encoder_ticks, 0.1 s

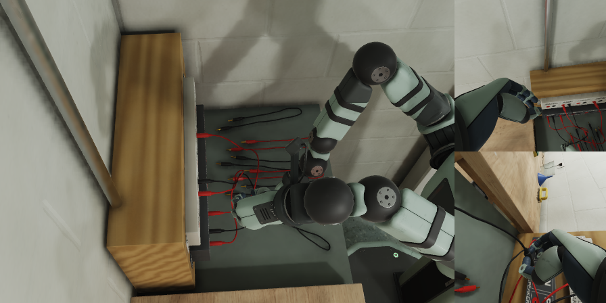R joints 137 12 13 122 -10 26 -75, 516 -113 167, 45 -16 -88, 50 86 9, 2, tips 14 28 90, 15 48 92, 5 38 53, -8 37 47. L joints 154 -1 33 49 30 -63 29, 585 27 587, 4 -61 -79, -92 -33 20, 9, tips 13 -29 105, 18 -50 105, 3 -50 105, -10 -51 102. Torso joints 751. Base. Camera 639 380 1363, -2 -50 -87, -100 6 -1
3608,2189,2191,3441,1930,2344,1198,2,14,28,90,15,48,92,5,38,53,-8,37,47,3795,2036,2427,2605,2389,1337,2379,9,13,-29,105,18,-50,105,3,-50,105,-10,-51,102,751,0,0,2048

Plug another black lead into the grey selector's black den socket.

3556,2244,2154,3363,1816,2314,1039,0,16,36,87,17,41,88,5,38,53,-8,36,47,3797,2038,2428,2608,2390,1338,2379,9,13,-28,105,18,-51,106,4,-50,105,-10,-51,102,751,0,0,2048
